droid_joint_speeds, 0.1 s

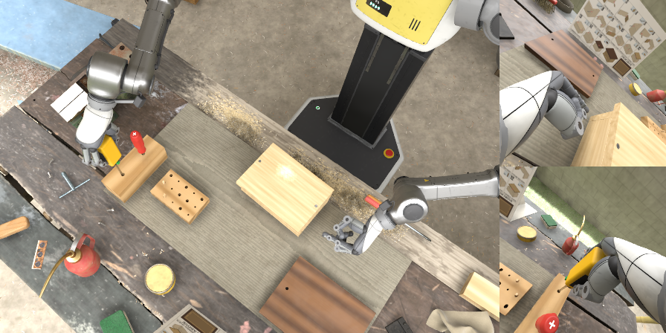R joints 62 56 -60 72 65 -51 29, 827 -384 1031, 0 3 -100, 100 9 1, 35, tips 14 25 133, 26 76 135, 8 77 134, -11 47 60. L joints 17 51 -53 107 5 -30 143, 612 181 883, 31 -85 -43, -78 -48 40, 0, tips 22 -48 87, 19 -52 135, 6 -47 81, -11 -43 72. Torso joints 813. Base. Camera 999 182 2055, -33 -23 -92, -61 79 2

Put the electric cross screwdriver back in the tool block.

[-0.05, -0.04, -0.01, -0.04, -0.04, 0.06, 0.00, 0.80, 0.000, 0.000, 0.000, 0.000, 0.000, 0.000, 0.000, 0.000, 0.000, 0.000, 0.000, 0.000, 0.00, 0.00, 0.00, 0.00, 0.00, 0.00, 0.00, 1.00, 0.000, 0.000, 0.000, 0.000, 0.000, 0.000, 0.000, 0.000, 0.000, 0.000, 0.000, 0.000, 0.000, 0.000, 0.000, 0.00]
